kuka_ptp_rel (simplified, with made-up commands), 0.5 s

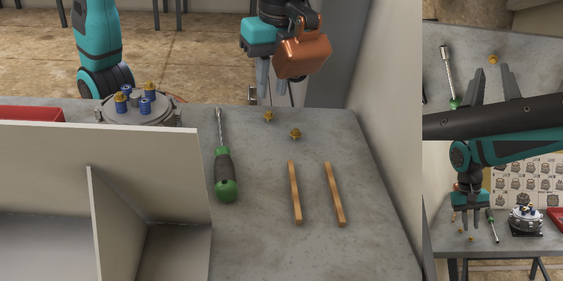R joints -43 2 108 0 71 29, 498 405 67, 0 0 -100, -24 97 0, 25. Camera 1064 285 391, -79 2 -61, 3 100 0

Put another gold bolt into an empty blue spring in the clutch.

PTP_REL {A1 -0.08, A2 0.02, A3 0.35, A4 -0.09, A5 -0.46, A6 -1.68}
